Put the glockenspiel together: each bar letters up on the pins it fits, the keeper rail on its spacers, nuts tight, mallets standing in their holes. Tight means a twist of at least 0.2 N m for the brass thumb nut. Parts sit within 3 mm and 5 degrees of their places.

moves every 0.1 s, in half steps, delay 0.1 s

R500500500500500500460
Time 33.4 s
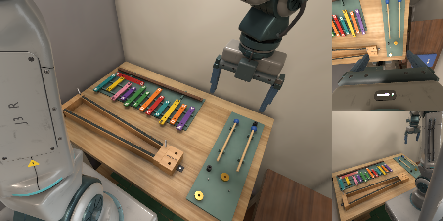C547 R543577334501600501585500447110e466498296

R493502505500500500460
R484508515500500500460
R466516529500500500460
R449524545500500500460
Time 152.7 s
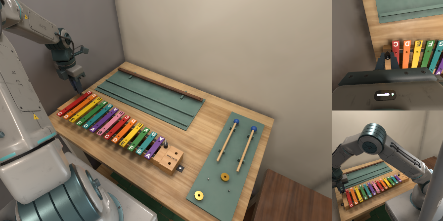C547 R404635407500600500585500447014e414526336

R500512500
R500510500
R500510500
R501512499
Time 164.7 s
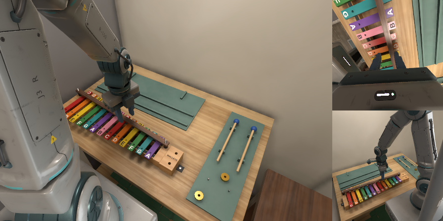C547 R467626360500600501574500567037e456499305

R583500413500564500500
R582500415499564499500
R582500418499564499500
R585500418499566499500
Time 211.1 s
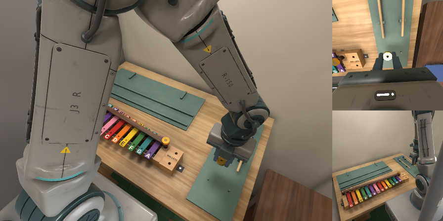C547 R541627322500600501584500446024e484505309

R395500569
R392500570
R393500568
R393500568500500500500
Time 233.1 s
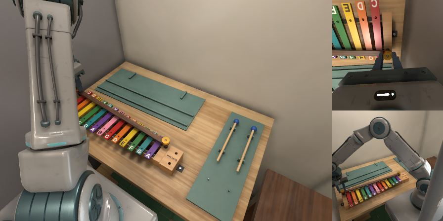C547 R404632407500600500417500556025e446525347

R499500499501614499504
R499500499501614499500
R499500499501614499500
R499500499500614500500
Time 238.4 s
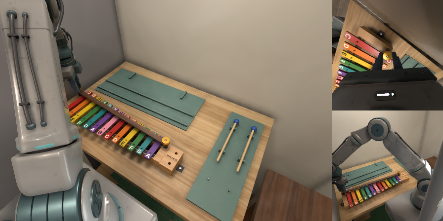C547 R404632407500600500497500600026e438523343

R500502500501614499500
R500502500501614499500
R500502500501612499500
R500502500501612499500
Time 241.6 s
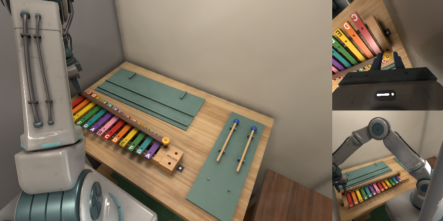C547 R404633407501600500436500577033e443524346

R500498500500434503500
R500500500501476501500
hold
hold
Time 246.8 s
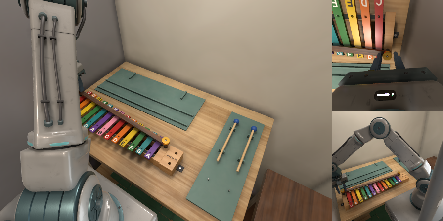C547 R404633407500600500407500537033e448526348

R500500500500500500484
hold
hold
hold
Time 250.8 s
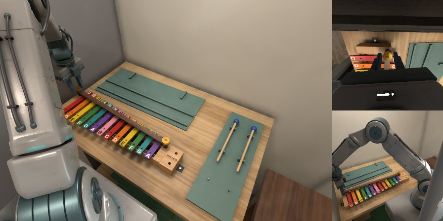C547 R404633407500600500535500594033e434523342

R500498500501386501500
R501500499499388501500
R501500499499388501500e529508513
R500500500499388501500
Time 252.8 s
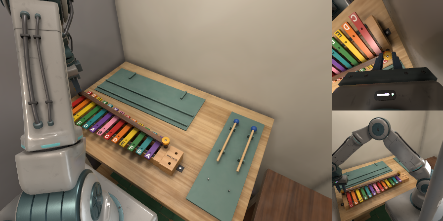C547 R404633407500600500454500589025e442524345

hold
hold
hold
R503500503500514500500
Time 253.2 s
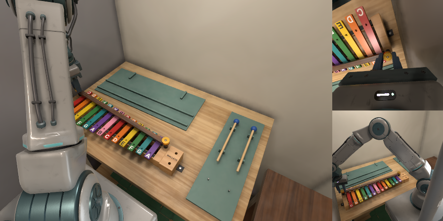C547 R404633407500600500432500573024e444525346

R503500503503526500500
R503500503503528500500
R503500503500522500500
R501500501500514500500
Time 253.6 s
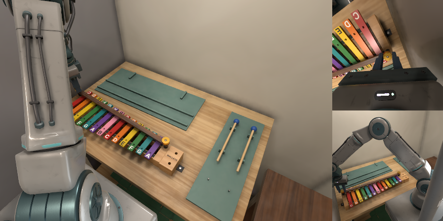C547 R404633407500600500442500581025e443524346

hold
hold
hold
hold
R501500501500514500500
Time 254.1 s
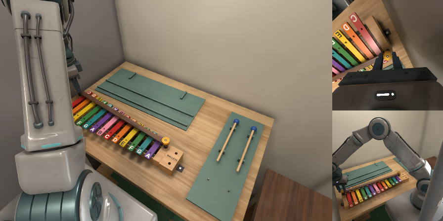C547 R404633407500600500446500584025e443524346

R501500501500528500500
R500500500501528499500
R499500499501522499500
R499500499500514500500
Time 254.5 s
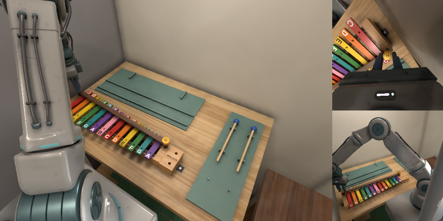C547 R404633407500600501460500592026e442524345

R499500501499506501490
hold
R500500500
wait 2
R500500500500500500510
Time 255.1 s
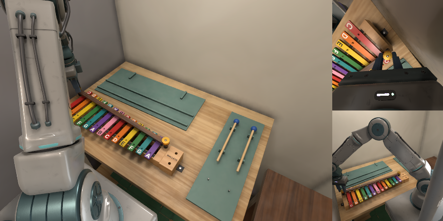C547 R404633407500600500464500593026e441524345

R500500500500500500507
hold
R500500500
R500492500
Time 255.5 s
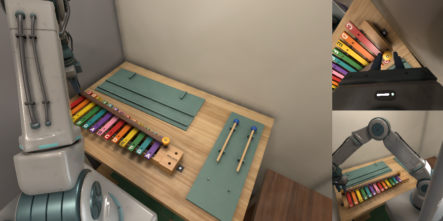C547 R404633407500600500464500593033e441524345

R501480499
R518470492500504500500
R546468482499508501500
R573476469495518503500
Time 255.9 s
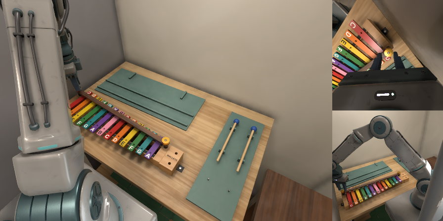C547 R407629406500600500466500594033e442522343

R598488459492528503500
R609498453489536503487
R612500453488544505500e545476471
R612500453485548505500
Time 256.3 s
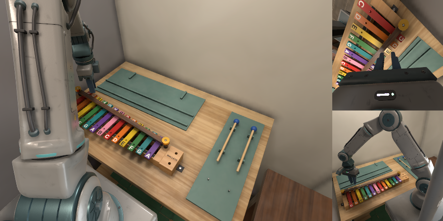C547 R428626398496600494487505599020e452515336

R611498452480550504500
R611498452479554503500
R611498452479558500500
R611500452476558497500
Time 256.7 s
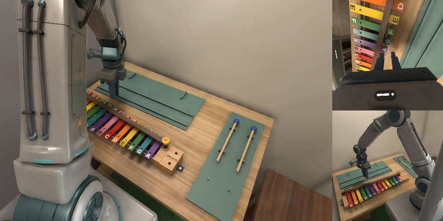C547 R452626388489598484526518595020e462512331

R611498452474560496500
R609498453473560494500
R608498452471560493500
R607500453470558492500
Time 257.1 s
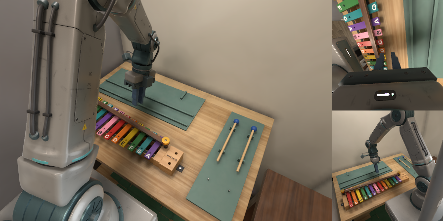C547 R476626378482594472564533570020e470512329

R608500455468558490500
R609498453468556488500e534526522
R611498452467556483500
R609498453467554483500
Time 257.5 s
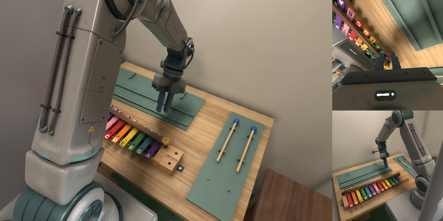C547 R499626368474588460588538527020e479516333

R612498453467550483500
R612498453467546483500
R609498453466544481500
R612498453468542482500
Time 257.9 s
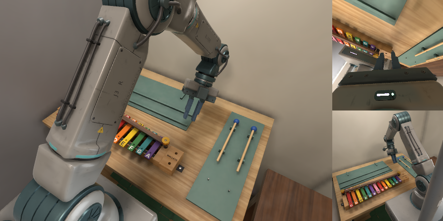C547 R523625358468581450595528484020e489525338

R612498453471538482500
R608508455472532483500
R600522458476526484500
R576542469481520488500
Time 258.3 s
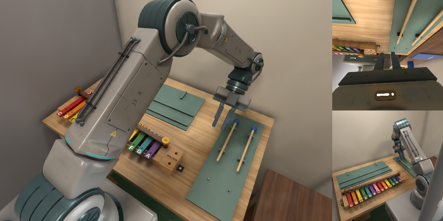C547 R547626348464573443589509455020e502538341

R541560481488512492500
R514560494494506495500
R500544500
R499526501
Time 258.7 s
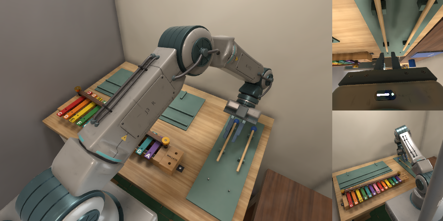C547 R555637345462571440585500447020e510551343

R500514500
hold
hold
hold
R494512500
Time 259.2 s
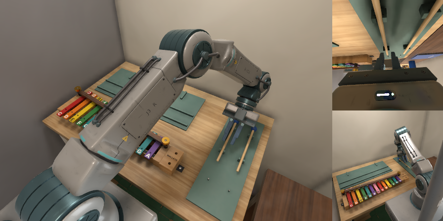C547 R555640345463571440585500447020e511553344

R492524500
R494534500
R499534499
R500524500e500518508
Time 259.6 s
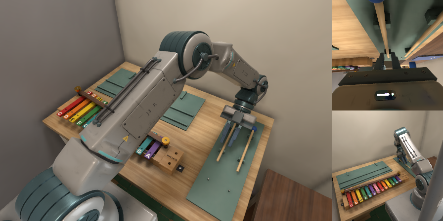C547 R554644345463571440585500447020e511555345

R500510500500500500480
hold
hold
hold
hold
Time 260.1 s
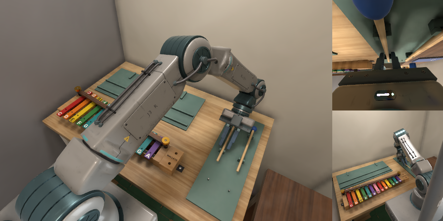C547 R554647345463571440585500447020e511557346

R500500500
hold
hold
R500498500
R500488500
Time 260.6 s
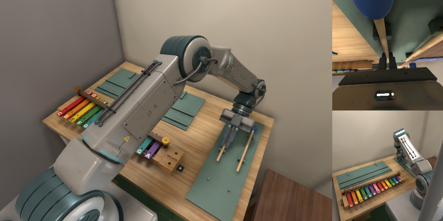C547 R554647345463571440585500447007e511557346

R497474500503498503500
R490452502518492510500
R480436504532484521500
R467438500542478525500
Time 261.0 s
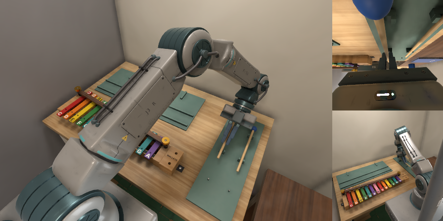C547 R552640345461574445587509451007e510552344

R456452498545476524500
R450464496547476523500
R449472491547474523500
R451476488548474522500
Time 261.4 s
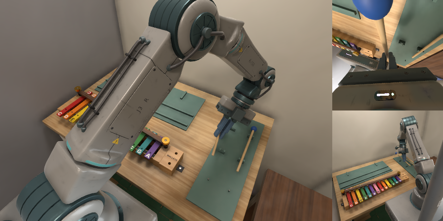C547 R543630344456582463589537476007e507533332

R451476488548474519500
R454476485548474516500
R454476483549474514500
R454476480549472512500
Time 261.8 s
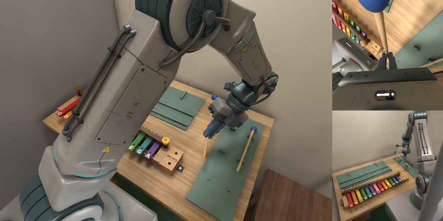C547 R533625341450585483585552510007e505521318

R456476477550472510500
R456478474550474507500
R456480471550474507500
R453480469550472504500
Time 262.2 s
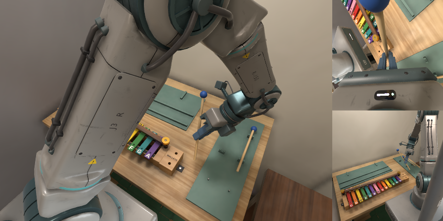C547 R523621336446584504576547545007e500512304

R454482467551474503500
R451486464551474500500
R448490462552476499500
R444492461551476497500
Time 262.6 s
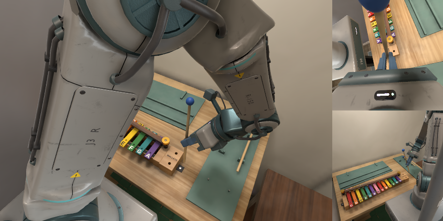C547 R513618329442578524564525573007e495506292

R446496462547478496500
R459504474531486496500
R475512486515494498500
R490512496
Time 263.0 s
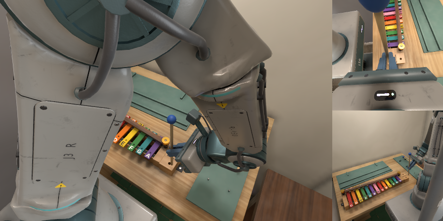C547 R503618322441571537554501584007e492503284

R499508499
hold
R500502500
R500502500
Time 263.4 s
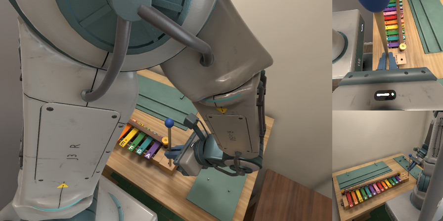C547 R503619321440571538554500584007e493503284

hold
hold
hold
R500502503e500502508
R500504506501500501500
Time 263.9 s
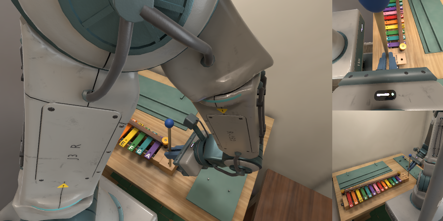C547 R503619321440571538554500584007e493504284

R500504508
R500506508503500503500
R499506510
R501506511501500501500
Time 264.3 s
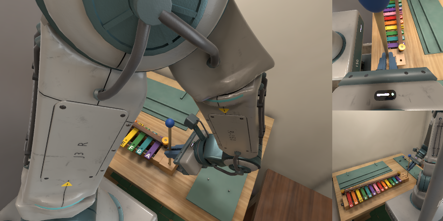C547 R502621323439569539554500584007e495505285

R502506510501500501500
R500506508503500503500
R500508506
R500510503
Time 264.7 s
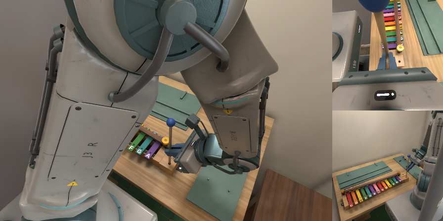C547 R503622325438568540553499585007e497506286

R500510500
R501510499
R500512500
R500512500
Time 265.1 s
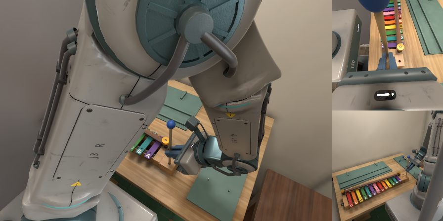C547 R503624325438568540554499584007e499507286

R500512500
R500512500
R500510500
R500510500
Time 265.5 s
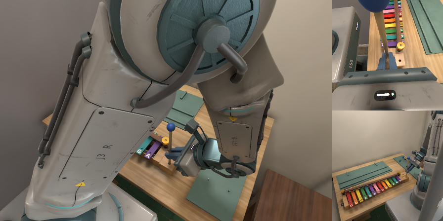C547 R503627325438568540554499584007e502509287

R500512500
R500512500
R500512500
R500510500
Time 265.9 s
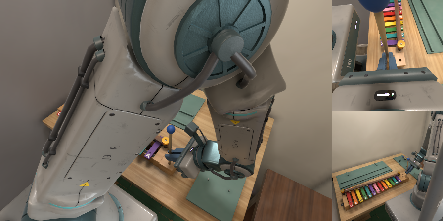C547 R503630325438568540554499584007e504510287

R500510500
R500512500
R500512500
R500512500
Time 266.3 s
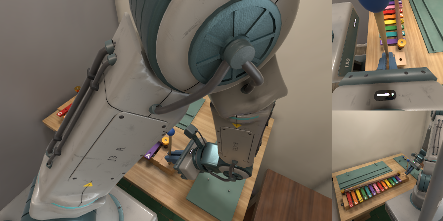C547 R503632325438568540554499584007e506511288

R500510500
R500500500
hold
hold
